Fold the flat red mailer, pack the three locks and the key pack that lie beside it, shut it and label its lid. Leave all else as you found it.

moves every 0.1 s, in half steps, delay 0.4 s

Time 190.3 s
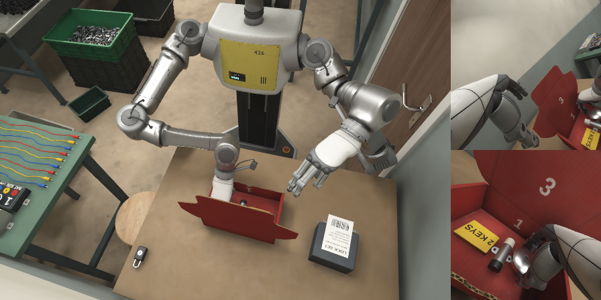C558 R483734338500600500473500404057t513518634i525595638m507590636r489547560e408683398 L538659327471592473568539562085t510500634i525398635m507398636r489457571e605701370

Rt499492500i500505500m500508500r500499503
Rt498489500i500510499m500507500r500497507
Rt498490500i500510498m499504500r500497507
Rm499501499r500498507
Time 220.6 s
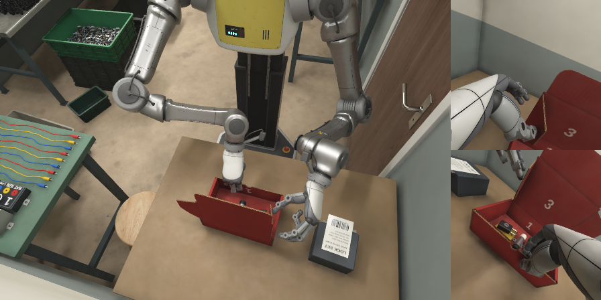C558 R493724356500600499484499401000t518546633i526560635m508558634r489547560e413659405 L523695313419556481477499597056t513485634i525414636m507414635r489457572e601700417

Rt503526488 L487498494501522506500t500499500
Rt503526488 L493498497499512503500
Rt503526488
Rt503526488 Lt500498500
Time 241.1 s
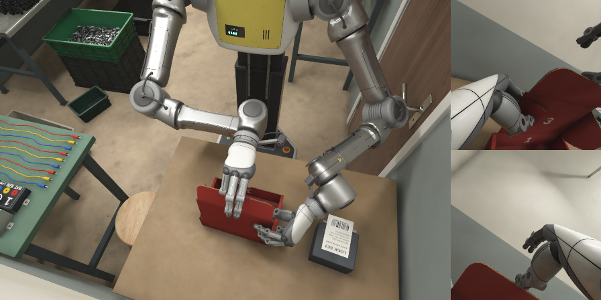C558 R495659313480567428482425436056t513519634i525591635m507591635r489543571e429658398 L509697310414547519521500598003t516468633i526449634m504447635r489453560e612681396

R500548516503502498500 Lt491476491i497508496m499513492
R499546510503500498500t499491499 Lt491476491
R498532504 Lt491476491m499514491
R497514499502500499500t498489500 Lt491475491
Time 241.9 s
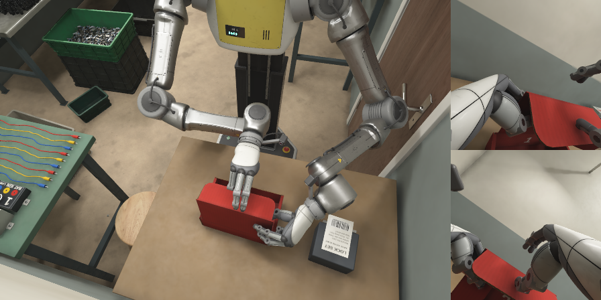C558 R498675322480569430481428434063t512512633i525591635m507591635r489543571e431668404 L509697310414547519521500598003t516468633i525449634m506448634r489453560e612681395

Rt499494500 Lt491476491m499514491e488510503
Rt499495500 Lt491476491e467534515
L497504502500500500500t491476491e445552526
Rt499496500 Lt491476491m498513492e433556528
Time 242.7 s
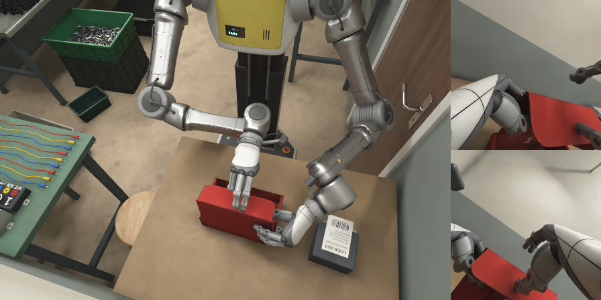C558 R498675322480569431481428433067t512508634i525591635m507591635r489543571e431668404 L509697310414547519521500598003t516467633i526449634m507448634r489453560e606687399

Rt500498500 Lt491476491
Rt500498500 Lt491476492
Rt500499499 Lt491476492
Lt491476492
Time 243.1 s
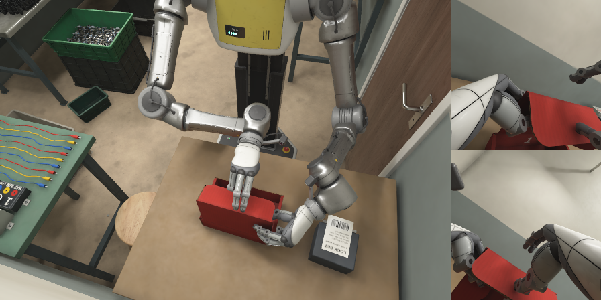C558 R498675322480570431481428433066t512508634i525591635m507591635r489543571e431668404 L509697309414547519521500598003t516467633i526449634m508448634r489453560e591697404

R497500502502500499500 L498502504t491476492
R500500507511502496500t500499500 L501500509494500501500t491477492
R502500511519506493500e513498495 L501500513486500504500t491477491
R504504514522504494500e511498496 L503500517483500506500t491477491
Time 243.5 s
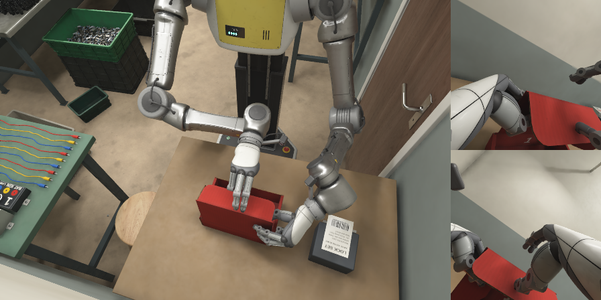C558 R498675322480570431481428433066t512509634i525591635m507591635r489543571e431668404 L509697309414547519521500598003t516467633i526448634m508447635r489453560e589698405

R506508517522500494500e509502499 L504500519483500506500t491477491
R505514520521500492500 L503502521479500508500t491477492
R503516521521500492500t500498501 L503502521476500507500t491477492
R504518523524500493500 L504504523476500507500t491477492
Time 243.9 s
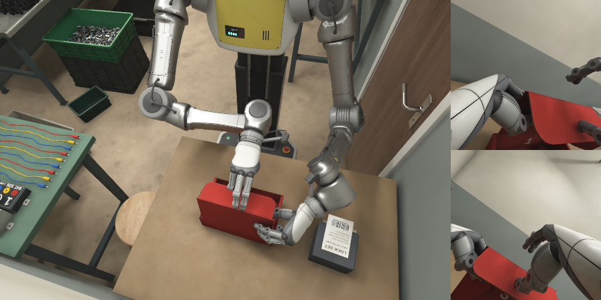C558 R499676324481577439477436427064t512511633i525591635m507591635r489543571e432668403 L509697311413546516521507597003t516467633i526448634m508447635r489453560e589700407

R504522523524502493500 L504506523475500508500t491477492
R504528523522500494500 L504506523473500509500t491477492
R506530522521500492500 L504508523475500508500t491477492
R505530520521500492500e509510507 L504510523476500510500t491477492
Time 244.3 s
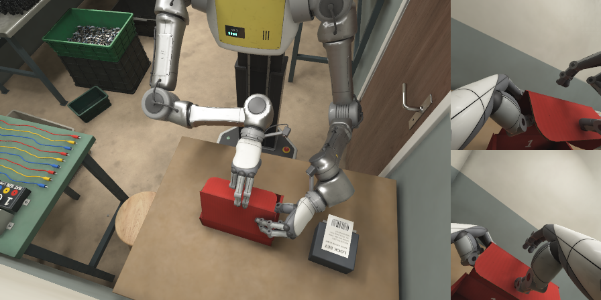C558 R500679328486587453474451417064t512511634i525591635m507591635r489543571e434670404 L511697315411544509521523595003t516467633i526448634m508447635r489453560e591703414

R502532520522500494500e506508506 L504510523476500510500t491477492
R501532518522500494500e509510507 L503510521475500508500t491477492
R502532515521500492500e510512508 L504510519476500507500t491477492
R502532515521500492500t500500499e510510506 L503510517479500508500t491477492
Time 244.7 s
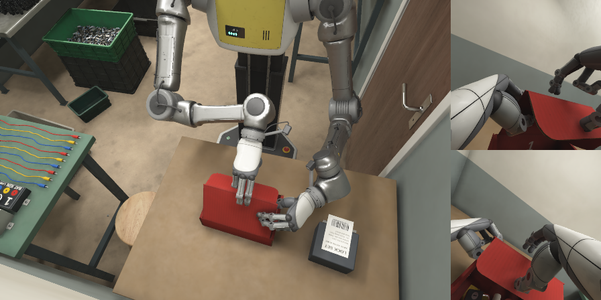C558 R502686334491595469471468410065t512510634i525591635m507591635r489543571e436673406 L512699319408540501519542589003t516467633i526448634m508447635r489453560e593705421

R502530511524500493500e508504502 L502508515481500507500t491477492
R501526509524500493500t500501499e499492494 L501508513484500505500t491477492
R500520507519500493500t500501500e491484489 L499506510487500505500t491477492
R498510504t500502500e492488491 L499502505t491477492
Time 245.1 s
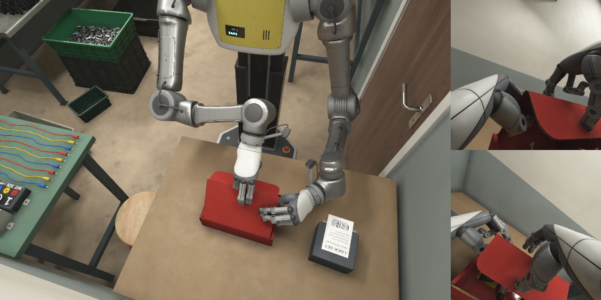C558 R503693338496599485470485406066t512509634i525591635m507591635r489543571e438675408 L513701323406534494516558580003t516467633i526448634m508447635r489453560e592707427

Ri500499500m499499500 Lt491477491
Rm499500500 Lt491477491
R498502501t500507501i500498500m499498500 Lt491477491
Rt501510500i500496500m500496499r500500497 L498498501t495485496i498506498m498508496
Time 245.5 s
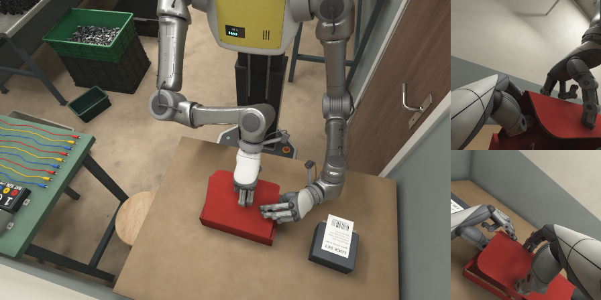C558 R504699340500600501470501405068t512508633i525592635m507592635r489543571e438674407 L514702325405529490513567573003t516467633i526448634m508447635r489453560e588709431

Rt500510500m500496500 L500500504t498496499i499501499m500502499
Rt500508500r500500497 L503500505t500501500i500499500m500499500
Rt500507500i500496500m500496500r500500497 L504502507
Rt500505500i500497500m500497500r500500497 L505502509t500501500i500499500m500500499
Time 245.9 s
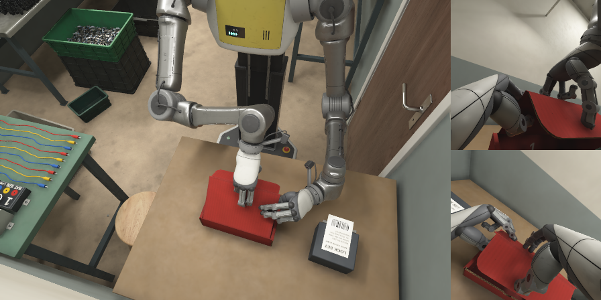C558 R504699340500600501470501405067t512508634i525592635m507592635r489543571e438674406 L514703325405529491513567573003t516467633i526448634m508447635r489453560e588709431

Rt499504500i500498500m500498500 L506502510m500500499
Rt499503500i500499500m500499500r500501498 L508502509t500502499i500497499m500498498
Rt499502500r500501500 L508502509t499506500i500493499m500492499r500502504
Rt499502500i500501500r500500502 L506502510499502498500t498510501i500484500m500486499r500503507
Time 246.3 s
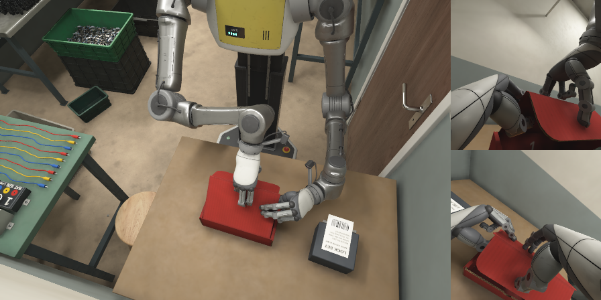C558 R504699340500600501470501405062t512511634i526589635m507590635r489544567e438674407 L514703325405529490513567573008t515469633i526446635m508444636r489453560e588709431

Rt499502500m500501500 L505502509t498513501i499479499m500479498r500503507
Rt500502500r500500503 L506502506500500500500t498515500i498479499m498482499r500501506
Rt500501500r500500502 L513500502t497516499i499486500m498487500r500500504
Rr500500502 L521498499t498515499i500492501m499493501r500500503
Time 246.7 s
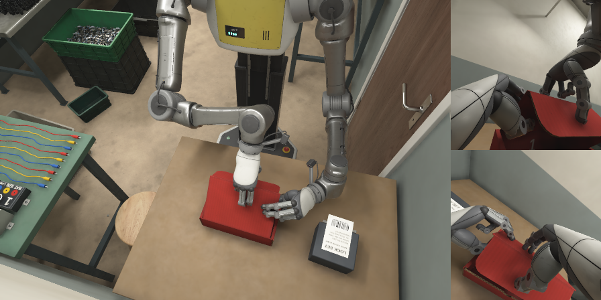C558 R504699340500600501470501405062t512511634i526589635m507589635r489544565e438674407 L516704327405529490513567573020t515474633i527439635m508437635r489454562e589710433

L527498498t499505500
L528496497t500497501
Rr500500501 L528496497t501493501r500500501
L533496497
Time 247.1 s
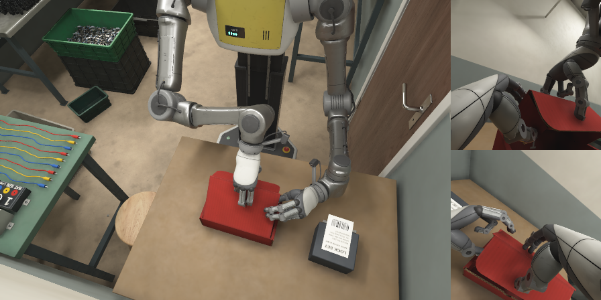C558 R504699340500600501470501405063t512511634i526590635m507590635r489544569e438674407 L519704327405529491513567573060t512492633i525416634m507416634r489456570e590709434

L542492496t501496500
L550488491t501497500
L557484489t501497500
L557484489t501497500
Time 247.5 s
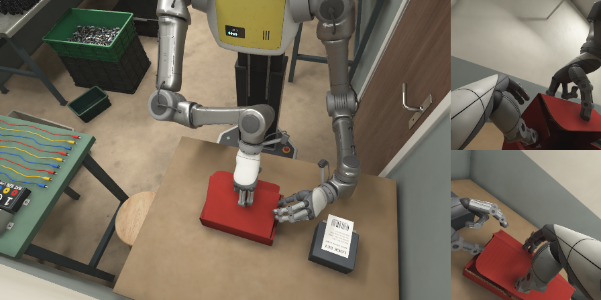C558 R504699340500600501470501405063t512510634i526590635m507590635r489544570e438674407 L525704326405529491513567573062t512492634i526414635m507414635r489456571e593709434

L549486492t501497500
L535490488499502498500t501497500
L516498484498506489500
L502504473499510479500
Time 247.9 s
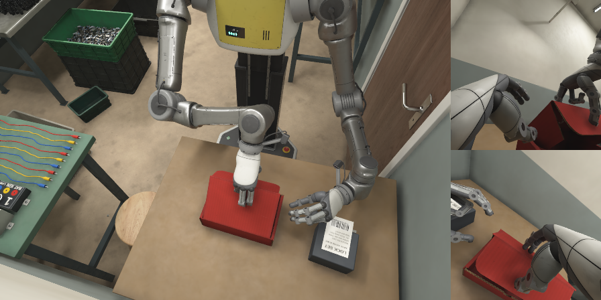C558 R504699340500600501470501405063t512510634i526590635m507590635r489544570e438674407 L537702324405529491513567573058t512488634i526414635m507414635r489456571e598707432

L496510465500514472500t500499500
L494512459499516468500
L493512457500516465500
L493512457500516465500
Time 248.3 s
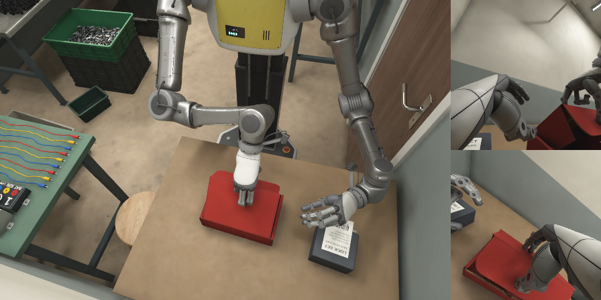C558 R504699340500600501470501405063t512510634i526590635m507590635r489544570e438674407 L544701321406534493519567572055t513485634i526414635m507414635r489456571e602704428

L492512456498516466500
Rt500501500i500501500m500501500r500500501 L490510457498516466500
L489510458500516465500
L491506470499510475500
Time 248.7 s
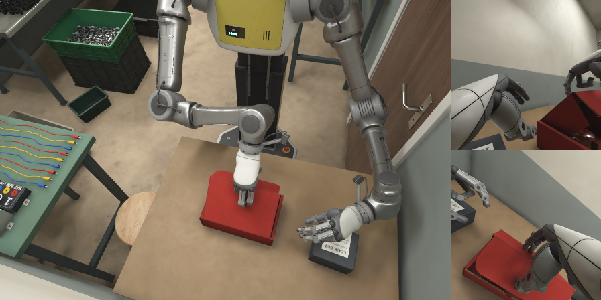C558 R504699339500600501470501405064t512510634i526590635m507590635r489544570e438674407 L543705312417555505543559568055t513485634i526414635m507414635r489456572e607696413

Ri500501500 L496500489498504489500
L499498503
Rt500503500
L498498501499500498500
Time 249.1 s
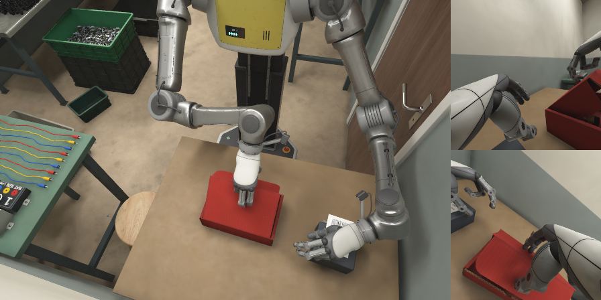C558 R504699339500600501470501405064t512510634i526590635m507591635r489544571e437674407 L542709302434573514564546562055t513485634i526414635m507414635r489456572e607685396

Re494492494 L498500497500502496500
R497502502 L489506493499504491500
L469522488500508484500
Rt500503500 L455538492499508482500
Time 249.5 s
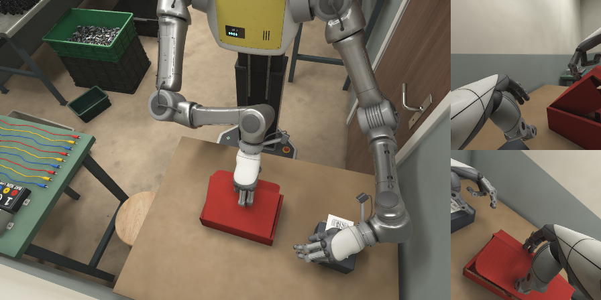C558 R504699340500600501470501405065t512510634i526591635m507591635r489544571e438674407 L542710302436575514566545561054t513485634i526414635m507414635r489456572e606683394

L447542501
L447540513
Rt501504500 L451536520
L456534524
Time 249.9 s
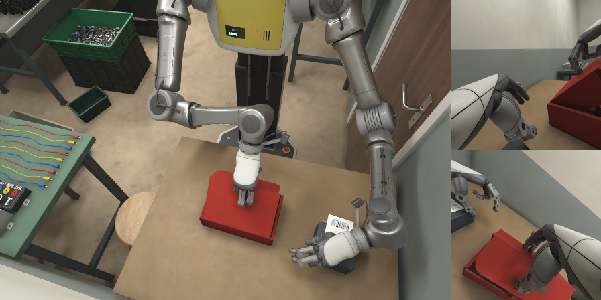C558 R504699340500600501470501405065t512510634i526591635m507591635r489544571e437673406 L538714299443580517572539558054t513485634i526414635m507414635r489456572e603681390

L459530529
L464524529
L466522532
R498502501497500502500e495492496 L477516532
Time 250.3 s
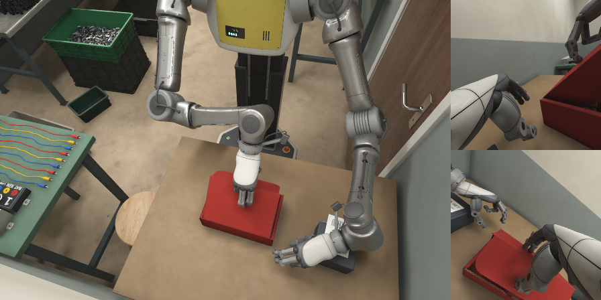C558 R504699340501600501470501405064t512510634i526591635m507591635r489544571e437673406 L528723301445582517573537557054t513485634i526414635m507414635r489456572e597684389

R498510501492500502500e488490496 L491508528
R497516502488500503500e487496501 L500502523
R496520500484500505500e490504506
R497522499484500505500
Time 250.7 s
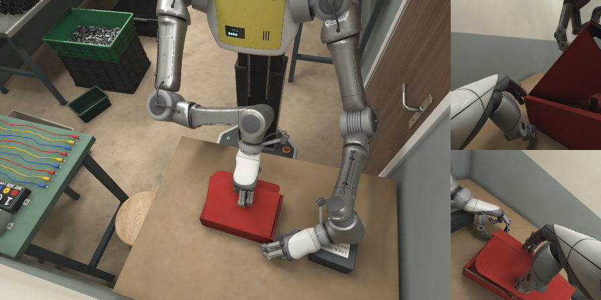C558 R504699340500600501470501405064t512511634i526591635m507591635r489544571e437673406 L520729308445582517573537557054t513485634i526414635m507414635r489456572e594689394

R498522501486500504500t500503501
R497518502489500502500
Rt501505501 Li501502500
hold
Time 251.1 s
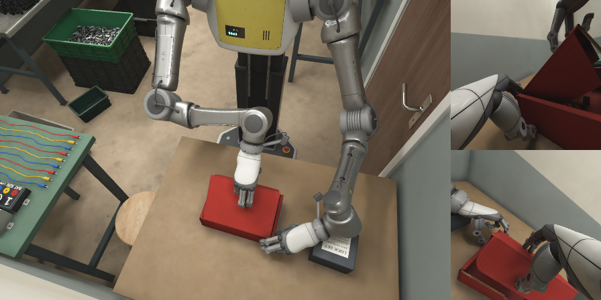C558 R503703339497600492470491405064t512510634i526591635m507591635r489544571e434672406 L520730311445582517573537557055t513485634i525413635m507414635r489456572e595692397

Li501503500
Rt501506500
Rt501507500
R497504502497500502500
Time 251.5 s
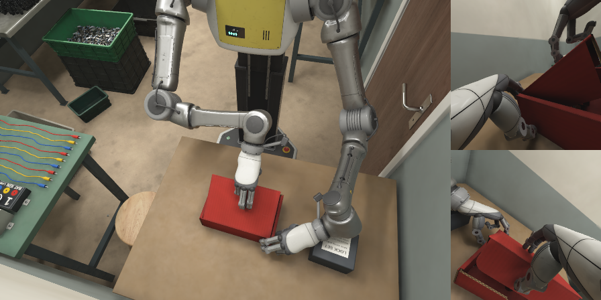C558 R503705339496599486470486406066t512509634i526591635m507591635r489544571e434674408 L520730311445582517573537557055t513485634i525413635m507414635r489456572e595692397

R498512504490498503500t501507499 Li500503500
R499518505486498504500
R500522507484500505500
R500522507484500505500
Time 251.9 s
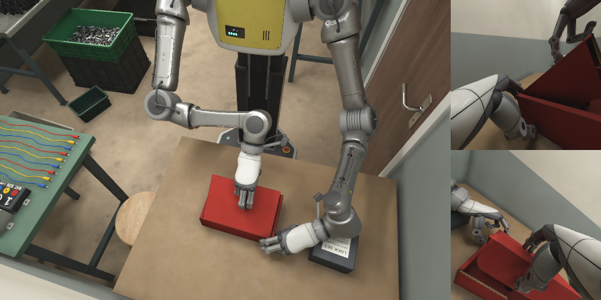C558 R503706339496599486470486406065t512510634i526591635m507591635r489544571e434674408 L520730311445582517573537557055t513485634i526413635m507414635r489456572e595692397

R500522507486500504500 Li500504500
R498518513489500502500
R500510523e494506506
R500502528502500499500e495504503 Li501504500
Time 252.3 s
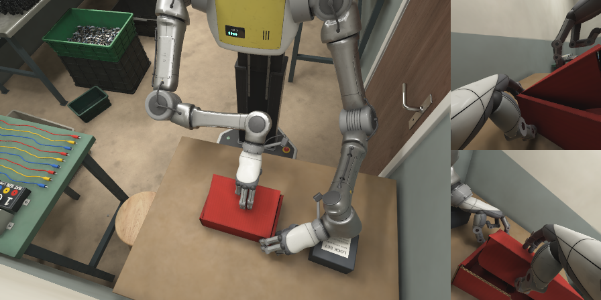C558 R504709340493597477471476407064t512511634i526591635m507591635r489544571e433676410 L520730311445582517573537557055t513485634i525413635m507414635r489456572e595692397

R500500528511500498500
R503500524516500495500t501505501i499497500m499495500
R503500517519500493500t500502501i499496500m499494500 Li500499500
R502502511517500494500t500500501m500493500 Li499497500
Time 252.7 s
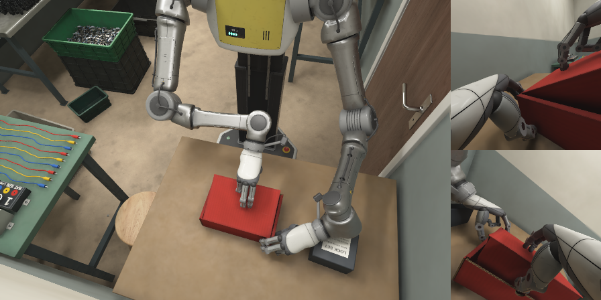C558 R504712343492595471472470409066t512511634i526593635m507595635r489544571e433679412 L520730311445582517573537557054t513485634i525415636m507414635r489456572e595692397

Rt500499500i500497500m500492500
Rt499496499
Ri500501500m500493499 Li500499500
hold
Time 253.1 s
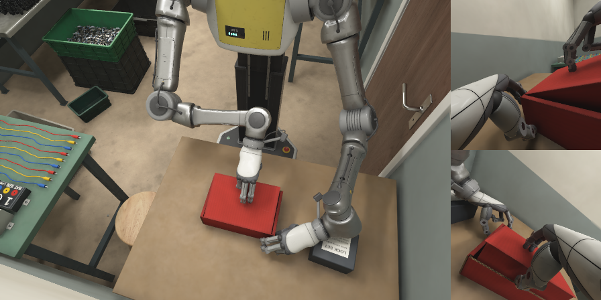C558 R504712346495598482471482406062t513515634i525592635m507595636r489544571e433680412 L520730311445582517573537557053t513485634i526417636m507414635r489456572e595692397

R500500507502498499500t500497500i500502500m500495499 L501494502
R500502512504498500500t499495500i500505500m499500500 L506484499500494500500
R500504516508498498500t499492500i500508500m500505500 L515470494500490500500
R502504520507498496500t499493500m500507500 L530450487
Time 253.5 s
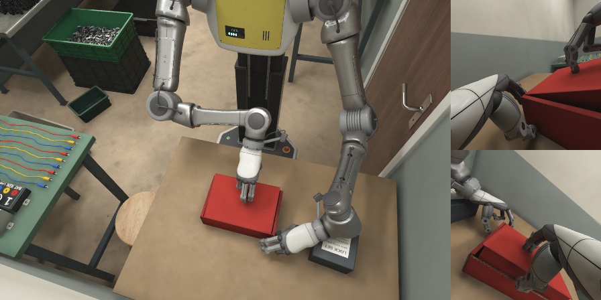C558 R505712347495599484471484406062t512512634i525590635m507591635r489544571e433680412 L520730311445582517573537557054t513485634i525414636m507414635r489456572e595692397

R501506521508498498500m500505500 L542432484
R500506519508496498500m500502500 L544426483
R501508518508498498500 L542430484
R502512515510500497500 L533446489
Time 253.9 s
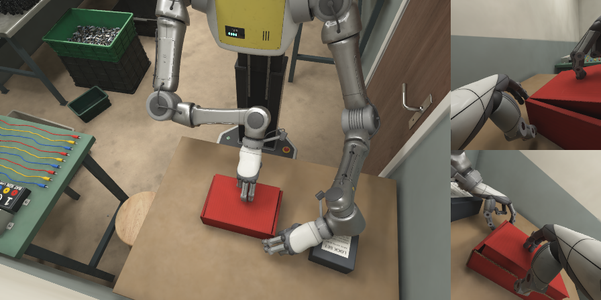C558 R505713349496599488473487405074t511506634i525597635m507595635r489544571e433680413 L522725309444582515571537560054t513485634i525414636m507414635r489456572e597692398

R500516512508500498500 L522462494
R500516507m499497501e498498501 L510478497
R498514504502500499500
Rm500496501 L498498504
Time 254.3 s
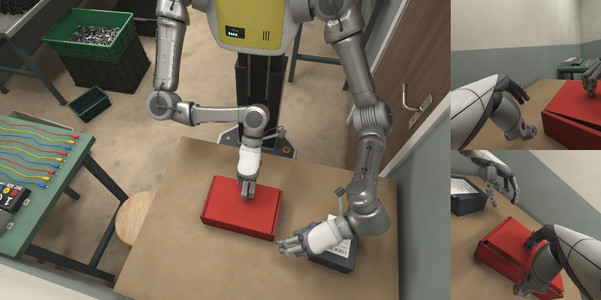C558 R505715353498600493474493404081t511503634i525599635m507602635r489544571e432682414 L532711305444582514570537560054t513485634i525414636m507414635r489456572e604686395

R498504504
R498490504500500500500
R499472503498500501500
R499454503496500500500m500499500
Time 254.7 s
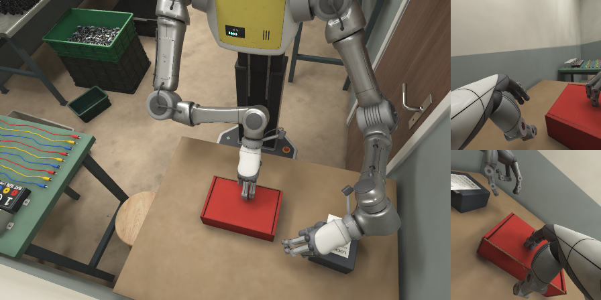C558 R506717354499600495474495403081t511503634i525599635m507601635r489544571e432682415 L534707305444582515571537560054t513485634i525414636m507414635r489456572e606684394

R500448504494500501500m500501500
R500454504494500501500
R500466504496500500500
R498482504
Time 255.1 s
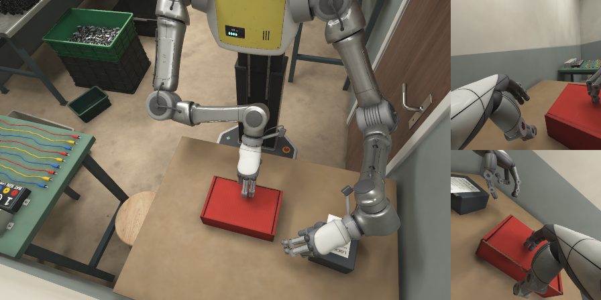C558 R506714354498600494474494404079t511503634i525599635m507597636r489544571e432681415 L534707305444582515571537560054t513485634i525414636m507414635r489456572e606684394

R498492501498500501500
Re498492492
hold
hold
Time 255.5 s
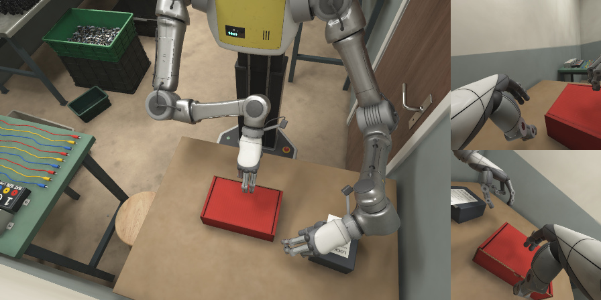C558 R506705354498599490474490404079t511503634i525599635m507598636r489544571e432680413 L534707305444582515571537560054t513485634i525414636m507414635r489456572e606684394

hold
hold
hold
L500496504
